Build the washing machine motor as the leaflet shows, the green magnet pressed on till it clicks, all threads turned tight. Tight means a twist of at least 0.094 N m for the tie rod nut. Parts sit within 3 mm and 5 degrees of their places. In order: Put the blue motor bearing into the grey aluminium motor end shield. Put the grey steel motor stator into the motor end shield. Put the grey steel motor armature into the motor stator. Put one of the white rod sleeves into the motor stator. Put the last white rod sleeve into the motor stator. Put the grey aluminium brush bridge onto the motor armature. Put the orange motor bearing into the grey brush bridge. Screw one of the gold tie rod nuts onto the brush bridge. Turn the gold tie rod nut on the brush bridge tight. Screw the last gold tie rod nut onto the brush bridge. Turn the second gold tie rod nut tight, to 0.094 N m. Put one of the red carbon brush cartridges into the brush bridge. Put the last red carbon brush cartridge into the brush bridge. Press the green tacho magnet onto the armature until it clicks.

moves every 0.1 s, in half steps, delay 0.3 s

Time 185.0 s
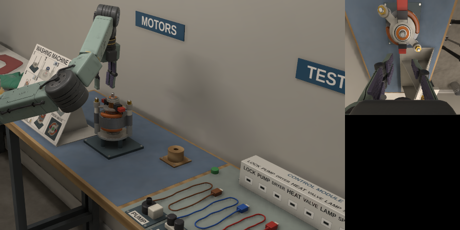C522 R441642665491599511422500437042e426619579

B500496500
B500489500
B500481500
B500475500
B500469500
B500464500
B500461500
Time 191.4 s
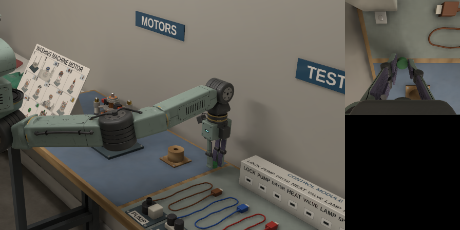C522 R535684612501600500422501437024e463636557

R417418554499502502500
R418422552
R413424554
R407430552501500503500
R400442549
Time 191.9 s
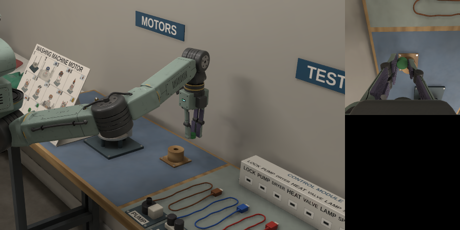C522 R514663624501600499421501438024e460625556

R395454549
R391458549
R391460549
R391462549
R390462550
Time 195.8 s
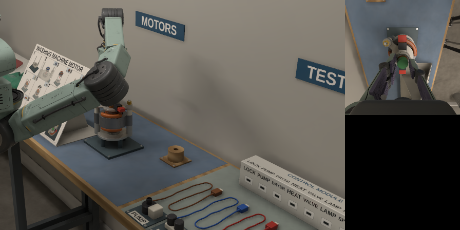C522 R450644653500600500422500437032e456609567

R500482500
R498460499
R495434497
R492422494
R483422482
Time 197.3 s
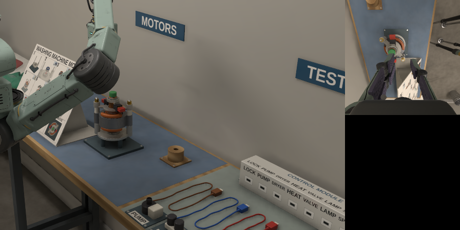C522 R443622646500600500422500437036e450600565

hold
hold
hold
hold
hold
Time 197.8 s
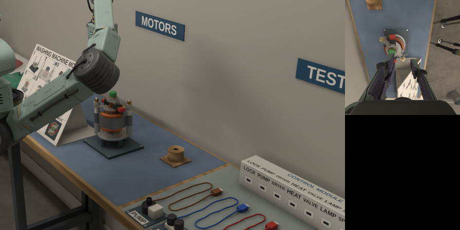C522 R443622646500600500422500437036e450600565

hold
hold
hold
hold
hold
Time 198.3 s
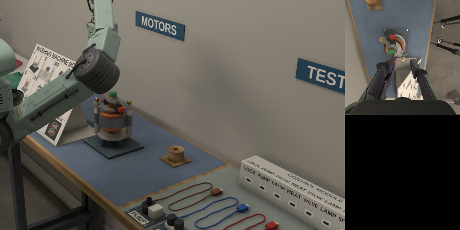C522 R443622646500600500422500437036e450600565

done
